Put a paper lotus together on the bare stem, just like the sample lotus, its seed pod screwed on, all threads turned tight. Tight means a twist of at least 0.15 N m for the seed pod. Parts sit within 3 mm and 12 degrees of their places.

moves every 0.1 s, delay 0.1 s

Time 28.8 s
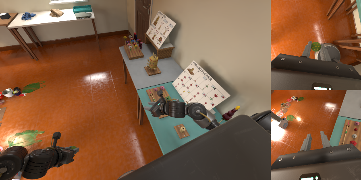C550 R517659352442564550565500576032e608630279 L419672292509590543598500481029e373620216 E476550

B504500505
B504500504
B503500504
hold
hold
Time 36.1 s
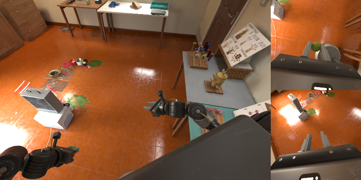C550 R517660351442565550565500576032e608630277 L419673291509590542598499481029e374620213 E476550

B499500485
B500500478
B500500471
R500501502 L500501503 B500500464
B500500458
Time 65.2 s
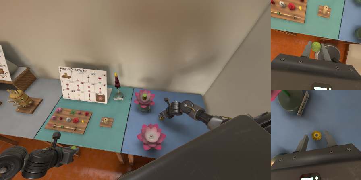C550 R553716367480592532585500553054e602628296 L419672292509590543598500481029e373620215 E476550

hold
hold
R499507498500501500500
R498515498
R498519498
R499517500
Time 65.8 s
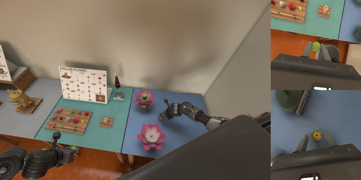C550 R552719367480592532585500552054e600629296 L419672292509590543598500481029e373620216 E476550

R500513500
R500509500
R501505499
hold
R500501500
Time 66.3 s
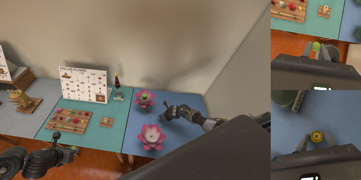C550 R552725366480592532585500552054e597631297 L419672292509590543598500481029e373620215 E476550

hold
R500500500500500500481
hold
hold
hold
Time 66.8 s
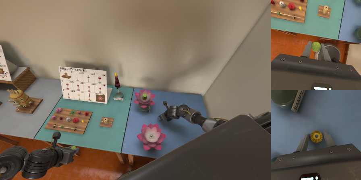C550 R552725366480592532585500552043e597631297 L419673292509590543598500481029e373620215 E476550

hold
hold
R500500500500500500496
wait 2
R499489500500499500500
R498477498500498500500
R495462492500495500500e521491494
R491455484500493501500
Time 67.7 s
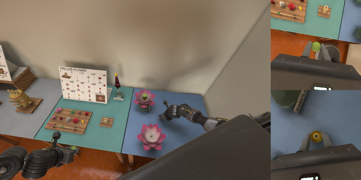C550 R552721366480592532585500553038e600629296 L419673292509590543598499481029e373620215 E476550

R487450478500491500500
R483448472500490500500
R481449468499489500500
R480452466499489500500
R479454465499489500500
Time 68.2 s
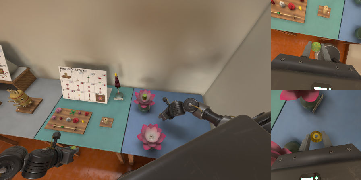C550 R545698355475592530576500565038e611623294 L419672292509590543598500481029e373620216 E476550

R477456462499490500500e504492509
R475457460499490500500e499493515
R474459458500489500500e497487528
R473464455499489500500e494481541
R473472454499489500500e487481547
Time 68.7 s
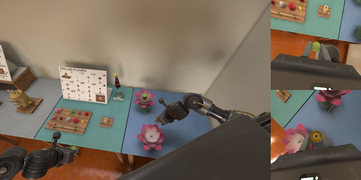C550 R534676337471592526564499577038e614618300 L419673292509590543598500481029e373621216 E476550

R475490457499490500500e483490534
R478507462499491500500e486500516
R486519474499493500500e497505497
R493521487499495500500e505506486
R499516496e507504486
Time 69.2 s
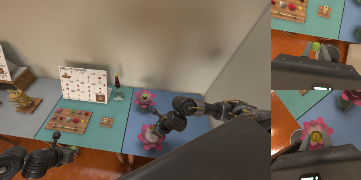C550 R524673318467592520551499586038e609614312 L419672292509590543598499481029e373620216 E476550

hold
hold
hold
hold
R500508500
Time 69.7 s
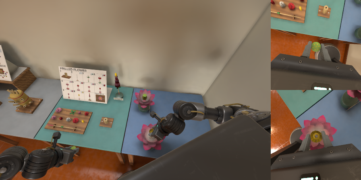C550 R523677317467592519550500587038e610616308 L419673292509590543598500481029e373620215 E476550

R500516500500499500500
R500521499
R500520500501500500500
R500517500
R500515500
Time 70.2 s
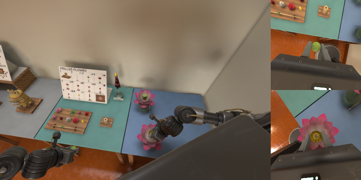C550 R523684317467593518549500587038e611618302 L419672292509590543598500481029e373620216 E476550

R500512500
R501511500
R501509500
R500507500
R499505500
